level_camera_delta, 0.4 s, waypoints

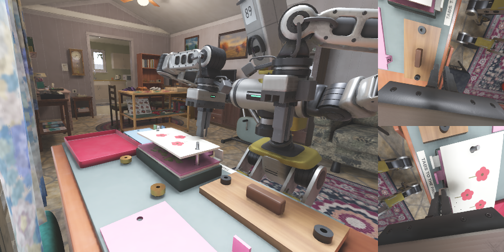R 41 153 541, -10 99 -8, -78 -13 -61, 4. L 196 112 387, 0 100 0, 79 0 61, 12. Base. Camera 255, 1 24 97, 100 -2 0

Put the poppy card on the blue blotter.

R500489500500500500496 L500500500 B500500500
